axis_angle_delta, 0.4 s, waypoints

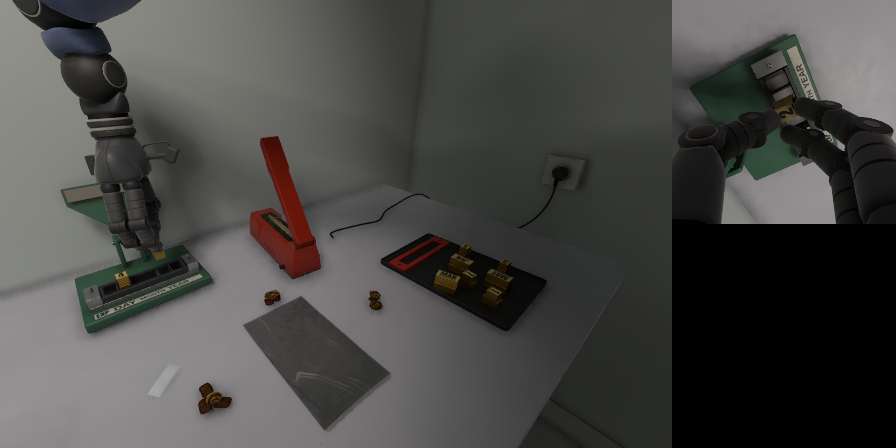R 914 144 108, -8 -2 -100, -96 26 7, 5, tips 0 -15 176, 15 19 178, -15 7 174. Base. Camera 329 82 370, 79 -43 -44, -48 -87 0

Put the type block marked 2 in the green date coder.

position: 0.0 0.0 -0.7; rotation: -0.74 0.64 -0.20 0.4; gripper: 0.0; thumb: 0.0 0.9 -0.4; index: 0.0 -1.5 -0.6; middle: 0.0 -0.1 0.0
base: 0.0 0.1 0.0
